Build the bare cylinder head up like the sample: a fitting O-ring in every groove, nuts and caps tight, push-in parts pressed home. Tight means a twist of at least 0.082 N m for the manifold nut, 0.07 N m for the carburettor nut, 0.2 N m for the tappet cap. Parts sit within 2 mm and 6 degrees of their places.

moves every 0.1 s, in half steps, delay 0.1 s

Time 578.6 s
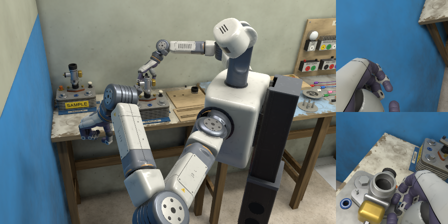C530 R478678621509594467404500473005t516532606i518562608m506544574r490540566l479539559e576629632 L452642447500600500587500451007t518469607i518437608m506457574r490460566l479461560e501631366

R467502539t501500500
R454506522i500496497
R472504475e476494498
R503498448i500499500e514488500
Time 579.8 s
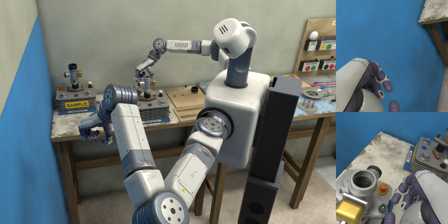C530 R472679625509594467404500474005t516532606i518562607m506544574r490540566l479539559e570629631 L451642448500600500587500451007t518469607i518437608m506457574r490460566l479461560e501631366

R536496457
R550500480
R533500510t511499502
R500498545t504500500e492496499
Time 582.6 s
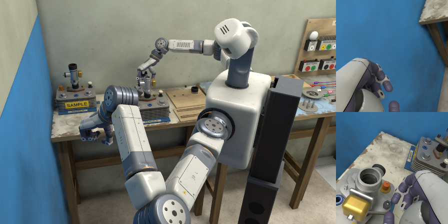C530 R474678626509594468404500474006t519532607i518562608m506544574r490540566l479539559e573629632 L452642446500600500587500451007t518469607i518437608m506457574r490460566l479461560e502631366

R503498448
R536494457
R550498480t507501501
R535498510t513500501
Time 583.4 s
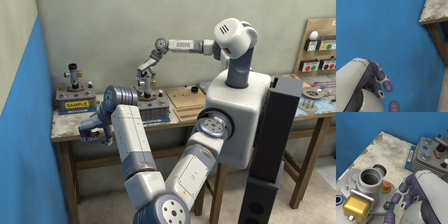C530 R474679626509594468404500473005t518533606i518562608m506543574r490540566l479539559e573629632 L452642446500600500587500451007t518469607i518437608m506457574r490460566l479461560e502631366

R503496448
R534496457
R548498480
R539498511
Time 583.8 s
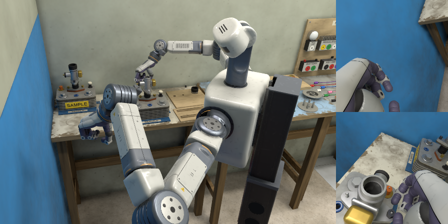C530 R474679623508594468403499474000t507538602i518561608m506543574r490540566l479539559e573628632 L451642448500600500587500451007t518469607i518437608m506457574r490460566l479461560e502631366

R511494530t513495504
R474498532t503499501
R456504511t500499500
R470506473e482494497
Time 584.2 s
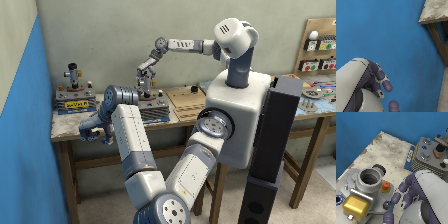C530 R473679626509594467404500474005t519532607i518562608m506543574r490540566l479539559e570629632 L452642447500600500587500451007t518469607i518437608m506457574r490460566l479461560e502631366

R503498450t498500500e516490501
R534496457t501502500
R548498478t507501501
R531500511t512500501
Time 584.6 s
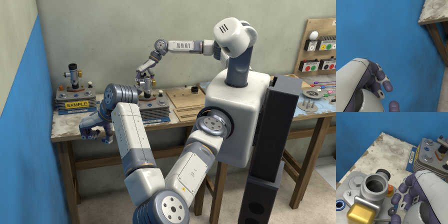C530 R476679621509594467404500473005t513532606i518561608m506543574r490540566l479539559e573628632 L452642448500600500587500451007t518469607i518437608m506457574r490460566l479461560e502631366

R500498547t503500500
R467502539
R449504526t499500501
R464504500t499500500
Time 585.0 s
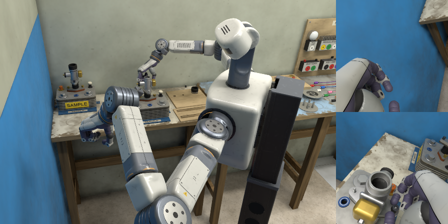C530 R475678624509595469404500473005t519533606i518561608m506544574r490540566l479539559e573629632 L452642445500600501587501451007t518469607i518437608m506457574r490460566l479461560e502631366

R497506457
R530496456e540494503
R545494473e544496504
R528496515t507501500e522500502
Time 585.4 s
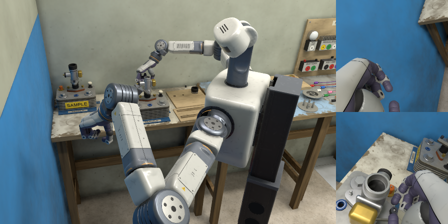C530 R476679621509594467404500473005t515532606i518561607m506544574r490540566l479539559e573629632 L452642447500600500587500451007t518469607i518437608m506457574r490460566l479461560e501631366

R499500551t502500500e492500499
R467506541t500500501
R451508526t499500500
R461506503i499504501
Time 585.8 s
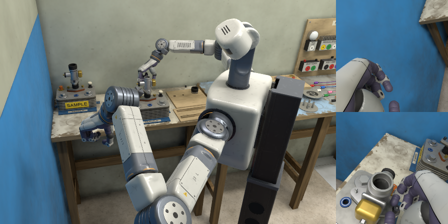C530 R476678622510594468404500471002t518533607i519557607m506544574r490540566l479539559e573629632 L453642445499600501587501451007t518469607i518437608m506457574r490460566l479461560e502631366

R491506470i499503501
R523500463
R538498478t501503498
R525498521
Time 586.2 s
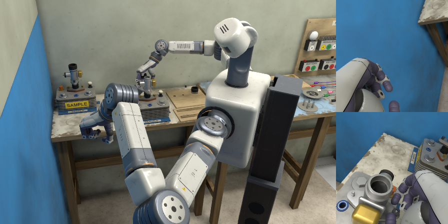C530 R477678620509594468404500474005t517533606i518561608m506544574r490540566l479539559e576629632 L452642446500600500587500451007t518469607i518437608m506457574r490460566l479461560e501631366

R499502553t501500500
R469504541498494500500t500499501e452498496
R451504524502492500500e438494493
R462504499502490502500e462496496
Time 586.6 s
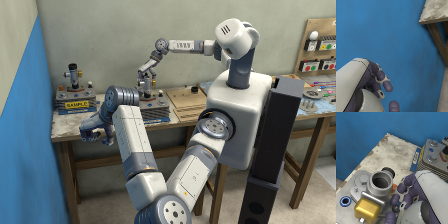C530 R476678622510594468405500470004t518533606i519559608m506544574r490540566l479539559e573629632 L453642445499600501587501451007t518469607i518437608m506457574r490460566l479461560e502631366

R494508462498484500500e494498499
R531500463498484500500t501502498e524500502
R544496481500484500500t504500499i500502500
R521498522500484500500
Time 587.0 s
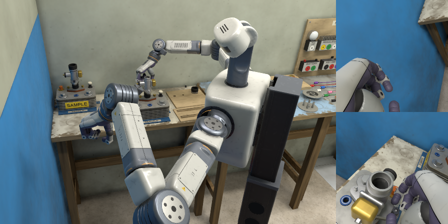C530 R477679621513594469408500461006t516532607i518562608m506544574r490540566l479539559e570628632 L452642447500600500587500451007t518469607i518437608m506457574r490460566l479461560e501631366

R487502551500484500500t501501500i500499500
R462506534498484498500t500503499i500496498m500500499
R453506514502488500500t500507497i500492496m500500497r500500497l500500498
R469506493t499501500i499500499m500500501r500500501l500500501
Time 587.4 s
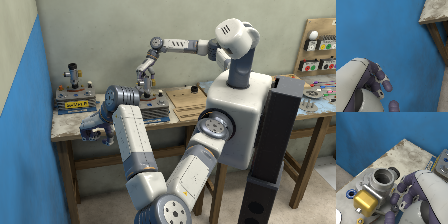C530 R476678623517594471413500450003t518533606i519560608m506544574r490540566l479539559e565630631 L453642445499600501587501451007t518469607i518437608m506457574r490460566l479461560e501631366

R504508462t500499501m500500501r500500501l500500501
R534498467l500500501
R539494488e534492506
R512498526
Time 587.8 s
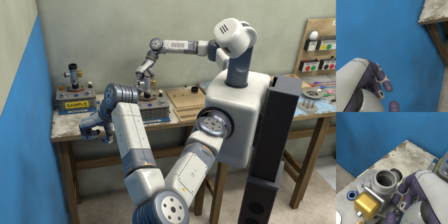C530 R478678621517594471414500449004t517533606i518561608m506544574r490540566l479539560e567629631 L452642446500600500587500451007t518469607i518437608m506457574r490460566l479461560e501631366

R482504548
R462506530
R457506513
R480506476498508498500i499499499
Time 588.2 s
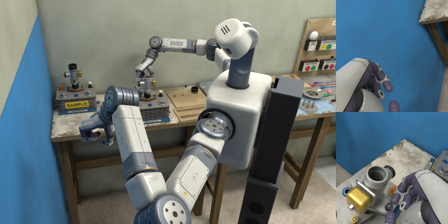C530 R474678625517594471414500448004t518533606i519561608m506544574r490540566l479539560e563629630 L452642446500600500587500451007t518469607i518437608m506457574r490460566l479461560e502631366

R514502454500516500500
R541494464500522500500
R547496484500522500500
R528498513500520500500t513498503
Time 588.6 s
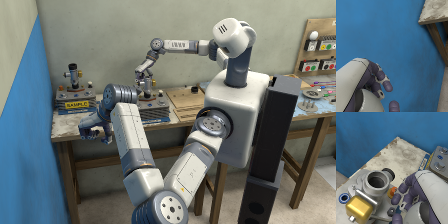C530 R477679621514594469409500460003t515534606i518561607m506543574r490540566l479539560e571629632 L452642447500600500587500451007t518469607i518437608m506457574r490460566l479461560e501631366

R496498544500522500500t504500501
R467504539500522500500i500499500e486494498
R457508527502526500500t499500500e486488498
R469506505502526502500
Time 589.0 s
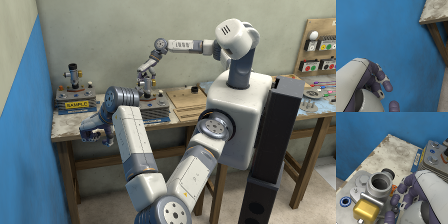C530 R475678624509595469404500471003t519533607i519560608m506544574r490540566l479539560e571629632 L452642445500600501587501451007t518469607i518437608m506457574r490460566l479461560e502631366

R497506459498522500500
R524496453500522500500t501503498
R536496466500520500500
R524500492500514500500
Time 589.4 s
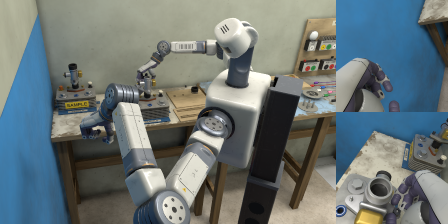C530 R476678620504594467401500487004t516533607i518560608m506544574r490540566l479539560e576627632 L452642447500600500587500451007t518469607i518437608m506457574r490460566l479461560e501631366

R512502502
Rt503498501
hold
Rt502497501
